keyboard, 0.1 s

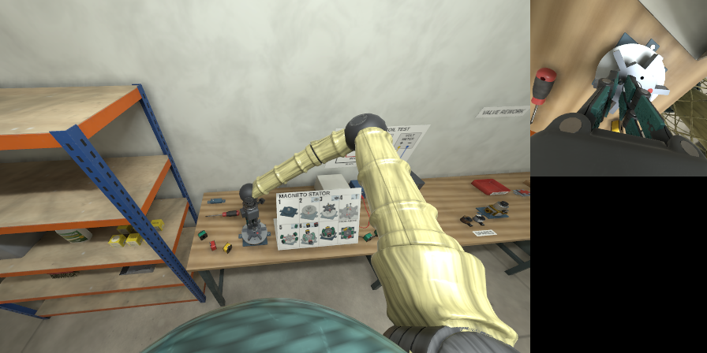R -68 794 526, 0 100 0, 41 0 -91, 14. Base. Camera 878, 0 66 75, 100 0 0

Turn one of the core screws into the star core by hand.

> z9
